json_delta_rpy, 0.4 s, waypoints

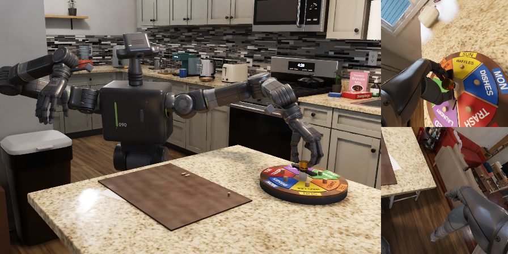R 410 -155 194, 0 0 -100, 100 0 0, 96, tips 15 -12 123, 21 106 124, 4 106 125, -13 107 122, -28 104 102. L 385 694 89, -1 0 -100, -58 -82 0, 35, tips 16 -22 125, 23 -73 125, 7 -72 125, -10 -43 56, -22 -42 51. Base. Camera 1620 566 484, -95 -19 -23, -20 98 1

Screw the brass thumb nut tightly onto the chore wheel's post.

{"right": {"position": {"x": 0.4, "y": 0.5, "z": -0.2}, "rotation": {"roll": 0.0, "pitch": 0.1, "yaw": 0.0}}, "left": {"position": {"x": 1.5, "y": 2.0, "z": -0.5}, "rotation": {"roll": 0.1, "pitch": -0.6, "yaw": 41.1}, "grip": 0.38, "thumb": {"thumb_x": -1.0, "thumb_y": 1.3, "thumb_z": 0.0}, "index": {"index_x": 1.0, "index_y": 0.0, "index_z": 0.0}, "middle": {"middle_x": 0.0, "middle_y": -1.0, "middle_z": 1.0}, "ring": {"ring_x": 0.1, "ring_y": 3.4, "ring_z": 8.1}, "little": {"little_x": 1.2, "little_y": 2.0, "little_z": 7.6}}, "base": {"forward": 0.1, "left": 0.0, "turn_left": 0.0}}
